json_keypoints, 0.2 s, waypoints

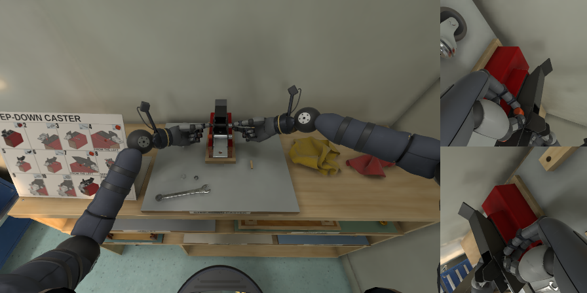R 583 -56 178, 1 100 -1, 51 -1 -86, 3, tips 15 38 124, 23 56 125, 6 55 125, -10 40 66, -21 39 60. L 584 42 175, 13 -98 12, -71 -1 71, 3, tips 16 -33 124, 17 -57 126, 7 -45 63, -10 -43 56, -22 -42 51. Base. Head 0 50. Camera 127 -1 606, 64 0 -77, 0 -100 0
{"right": {"points": [581.0, -175.5, 178.9, 576.8, -55.4, 188.0, 588.3, -55.7, 168.3], "thumb": [15.3, 38.0, 124.2], "index": [23.5, 56.2, 125.4], "middle": [6.2, 55.2, 124.8], "ring": [-9.7, 40.4, 66.0], "little": [-21.4, 38.7, 59.8]}, "left": {"points": [567.7, 160.1, 160.1, 575.5, 42.0, 182.7, 591.6, 42.2, 166.5], "thumb": [16.1, -33.3, 123.7], "index": [16.6, -57.2, 125.5], "middle": [6.7, -45.1, 62.6], "ring": [-10.1, -43.1, 55.8], "little": [-21.9, -41.7, 50.5]}, "base": [0.0, 0.0, 0.000], "head": [-0.001, 0.872]}

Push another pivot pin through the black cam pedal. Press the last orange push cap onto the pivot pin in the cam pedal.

{"right": {"points": [580.6, -173.2, 178.7, 576.0, -53.0, 188.5, 588.1, -53.3, 167.8], "thumb": [15.2, 38.1, 124.5], "index": [23.4, 55.8, 124.7], "middle": [6.4, 57.6, 126.2], "ring": [-9.7, 40.5, 66.0], "little": [-21.2, 38.6, 59.8]}, "left": {"points": [567.6, 161.0, 160.0, 576.4, 42.9, 181.9, 590.6, 43.0, 167.8], "thumb": [16.0, -34.7, 123.2], "index": [16.4, -55.2, 125.0], "middle": [6.7, -45.1, 62.5], "ring": [-10.2, -43.3, 55.6], "little": [-21.4, -41.3, 51.1]}, "head": [-0.003, 0.872]}
